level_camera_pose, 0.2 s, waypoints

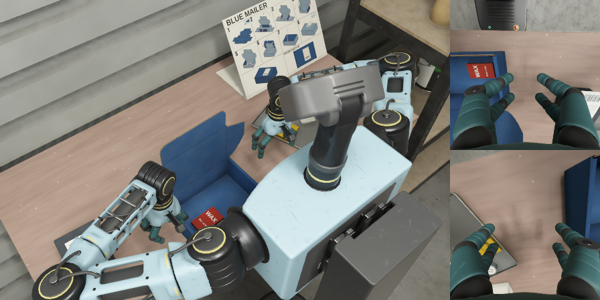R 151 1078 898, -1 100 0, -89 -1 -45, 94, tips 19 -55 131, 19 55 131, -19 56 131, -19 -55 131. L -151 1045 586, 0 100 0, -78 0 -62, 36, tips 19 26 131, 19 -26 131, -19 -26 131, -19 26 131. Base. Camera 1193, 0 78 63, 100 0 0
R538770474499600500411499455094t500500500i500500500m500500500r500500500 L462761397500600500422500438036t500500500i500500500m500500500r500500500 B500500500

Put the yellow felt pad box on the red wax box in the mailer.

R544770487499600500404499474094m500501500 Lt500500501
